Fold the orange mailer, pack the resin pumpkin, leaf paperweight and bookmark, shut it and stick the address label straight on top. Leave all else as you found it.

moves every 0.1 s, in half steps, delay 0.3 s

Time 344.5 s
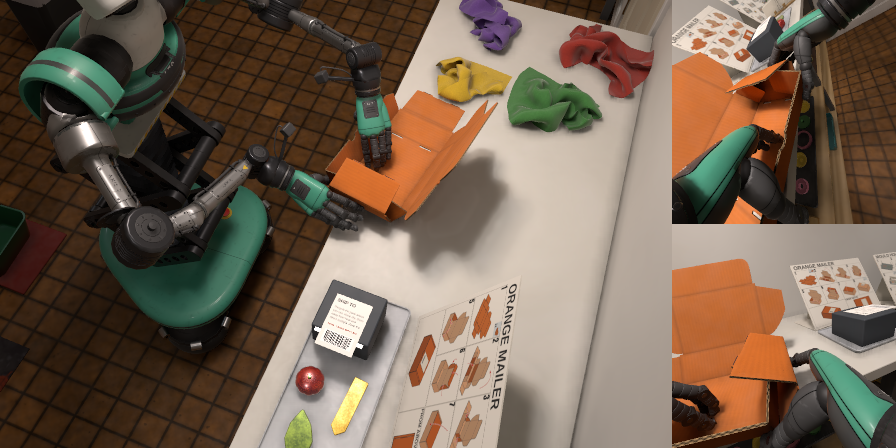C558 R503807470572563530552480417096t514491622i521603625m503616623r485632610l469611598e410759411 L516810510504600509480492598096t515508623i521395624m502383623r487393622l472396602e461779593

R515504492499492502500i500498500 Lt500504500m502505503
R515504492502492501500 Lm502507503
R515504492502492501500 L497524501m503509503
R513502491500492500500 Lt500501500m503511503
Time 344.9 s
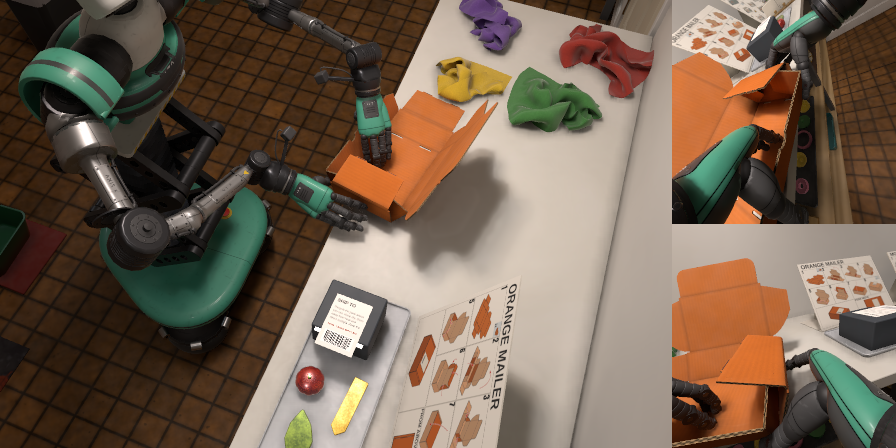C558 R505807470570563535558480421096t515487621i521596627m503616623r485632610l469611598e409758409 L516810510504600509480492598096t515509623i521395624m503382624r487393622l472396602e461779593

R512502492 Lm504512504
Re504492500 Lm504514504
Lm504516504
Lm504518504
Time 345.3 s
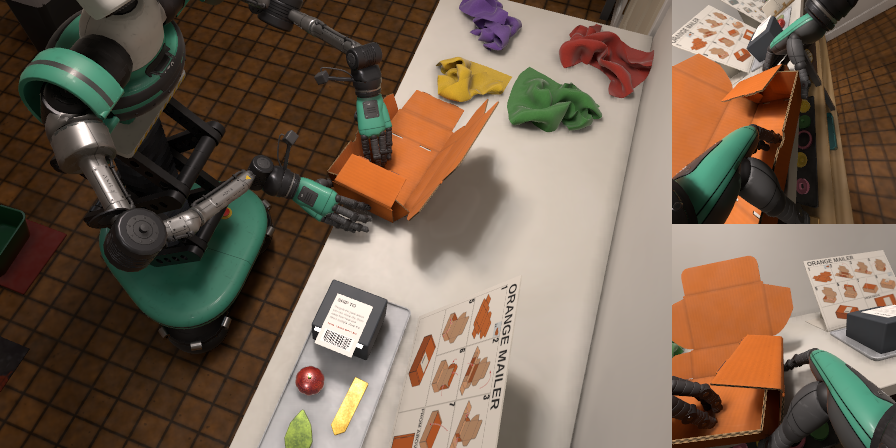C558 R506807469567563539562481424096t515486621i521596627m503616623r485632610l469611598e407757408 L516810510504600509480492598096t515512623i521395624m502382624r487393622l472396602e461779593

R504502495 Lm505520504
R494498489 Lm505521504
R482494481 Lm505523503
R474492475i500505499 Li500498499m505525503
